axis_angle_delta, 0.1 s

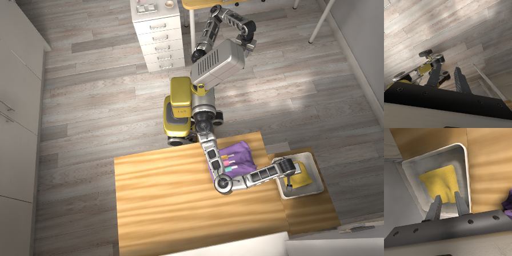R 471 -442 117, 33 5 -94, -93 -15 -33, 32. L 301 264 202, 0 0 -100, 87 -50 0, 32. Base. Camera 20 -754 1459, -3 40 -91, 100 -3 -4

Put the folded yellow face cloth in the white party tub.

right position: 0.6 0.0 1.5; rotation: -0.23 0.97 0.02 3.6; gripper: 3.3
left position: 0.0 0.0 0.0
base: 0.0 0.0 0.0
